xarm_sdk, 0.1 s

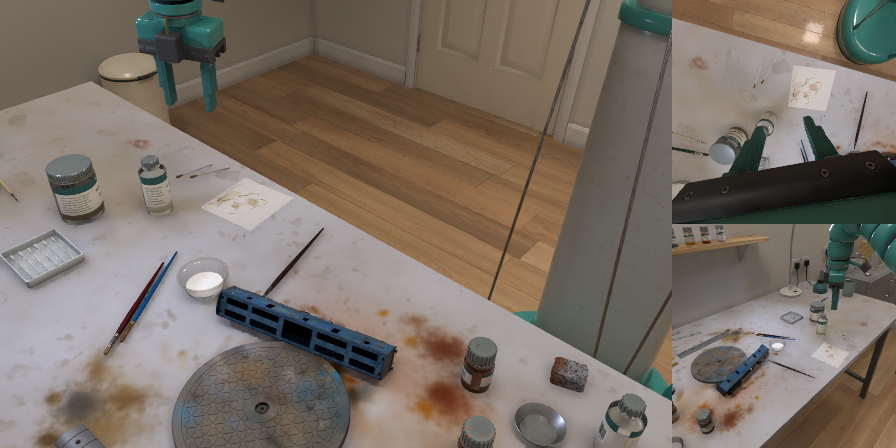R 559 -508 186, -3 -6 -100, -47 88 -4, 53. Camera 1011 201 569, -59 -54 -60, -68 73 0
arm.set_servo_cartesian([558.8, -508.5, 186.2, -177.8, -2.9, -152.2])
arm.set_gripper_position(413)

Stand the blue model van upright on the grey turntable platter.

arm.set_servo_cartesian([586.9, -467.8, 175.0, -177.1, -4.3, -141.8])
